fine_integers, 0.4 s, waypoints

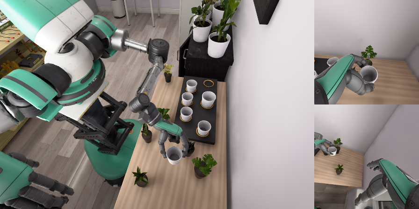R 372 -380 363, 2 14 -99, 99 -15 0, 96, tips 15 -12 123, 21 106 124, 4 106 125, -13 107 122, -28 104 102. L 579 -149 151, 31 -57 -76, -88 -47 0, 48, tips 15 -15 124, 24 -78 125, 6 -77 125, -9 -41 58, -21 -41 52. Camera 645 -356 723, -30 54 -79, 91 40 -7
37153,-38028,36302,-23053,-19856,-1661,9600,1495,-1205,12306,2110,10566,12423,396,10634,12532,-1253,10670,12162,-2815,10437,10222,57881,-14906,15102,22752,-13619,8400,4825,1486,-1462,12409,2408,-7833,12498,644,-7741,12514,-938,-4061,5776,-2126,-4067,5240

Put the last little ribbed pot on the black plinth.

37165,-38029,36256,-23015,-19944,-1670,9600,1492,-1200,12307,2112,10562,12425,393,10631,12533,-1256,10666,12164,-2816,10434,10224,58187,-4731,18245,23962,-12212,8739,3358,1686,-2962,12209,2337,-7030,12394,626,-7033,12373,-944,-4095,5745,-2100,-4099,5208
